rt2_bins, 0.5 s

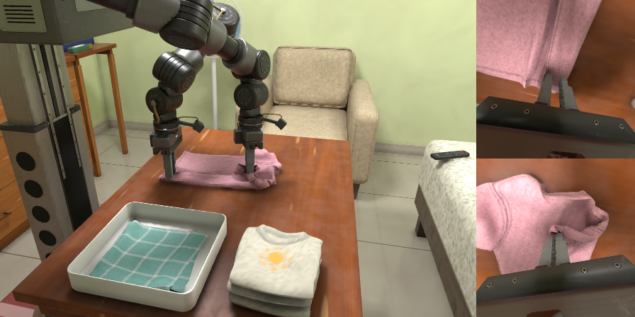R 509 18 26, 1 -11 -99, 37 -92 11, 4. L 297 -48 26, 0 -4 -100, 6 -100 4, 14. Camera 677 -901 510, -19 88 -44, 98 21 0

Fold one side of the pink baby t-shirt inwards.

0 128 128 128 128 128 128 241 128 128 126 128 128 128 222
